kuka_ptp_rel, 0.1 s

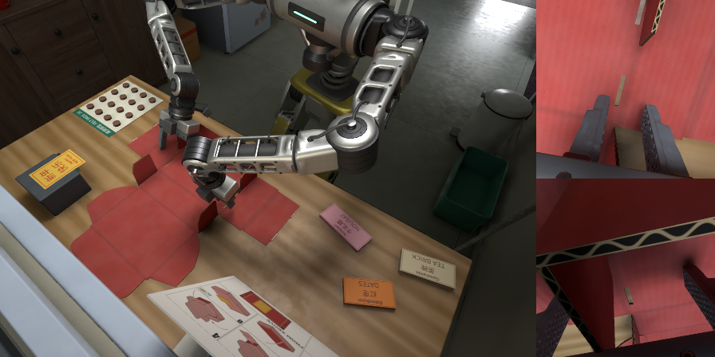R joints 83 41 -112 109 -132 57 -106, 475 -140 18, 44 9 -89, -20 98 0, 100. L joints 83 23 -99 75 96 -82 63, 473 104 42, -19 -3 -98, -20 98 0, 30. Torso joints 381. Base. Camera 687 496 699, -41 -45 -79, -74 67 1

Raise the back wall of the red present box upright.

L: PTP_REL {A1 0.00, A2 -1.70, A3 0.58, A4 -4.92, A5 -0.74, A6 -0.02, A7 -2.91}
